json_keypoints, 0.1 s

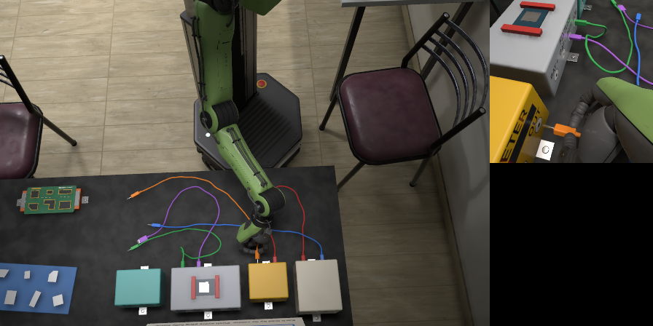R 526 -508 26, 57 -11 -81, -68 -61 -40, 1, tips 20 34 106, 20 55 108, 7 45 63, -10 43 55. Base. Camera 711 -725 1471, -27 26 -93, 73 68 -2
{"arm": {"points": [457.7, -495.2, 123.2, 533.6, -501.8, 29.9, 519.4, -514.5, 21.6], "thumb": [19.5, 34.2, 106.2], "index": [20.3, 55.0, 107.6], "middle": [6.7, 44.9, 62.6], "ring": [-10.1, 42.9, 55.2]}, "base": [0.0, 0.0, 0.000]}

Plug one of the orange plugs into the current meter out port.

{"arm": {"points": [461.1, -500.2, 122.4, 537.8, -506.3, 29.7, 524.1, -519.1, 21.4], "thumb": [21.1, 43.4, 102.2], "index": [20.8, 45.5, 101.4], "middle": [6.7, 44.7, 62.4], "ring": [-10.1, 42.5, 55.3]}}
